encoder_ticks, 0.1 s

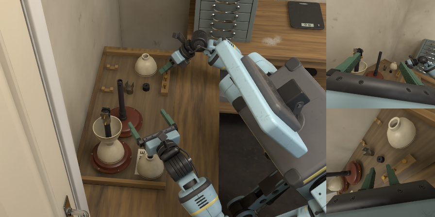R joints -11 28 76 119 -110 76 27, 236 -662 113, 65 -21 -73, -70 -54 -47, 32. L joints 84 -9 -52 91 -112 35 -20, 469 -272 323, 9 -100 3, -100 -9 -1, 110. Torso joints 336. Base. Camera 822 651 1523, -27 -60 -76, -92 40 1
1918,2364,2913,3405,793,2910,2352,32,2999,1951,1453,3086,771,2446,1817,110,336,0,0,2048

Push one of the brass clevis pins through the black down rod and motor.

1869,2307,2905,3468,639,2851,2236,32,2999,1951,1452,3086,770,2445,1817,110,336,0,0,2048
